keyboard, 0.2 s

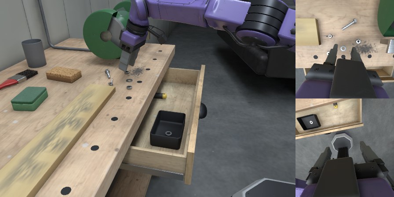R 229 129 915, 0 100 0, 25 0 97, 94. L -74 295 770, -29 95 13, 41 0 91, 44. Camera 516, 0 49 87, 100 1 0

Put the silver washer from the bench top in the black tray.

L> f6
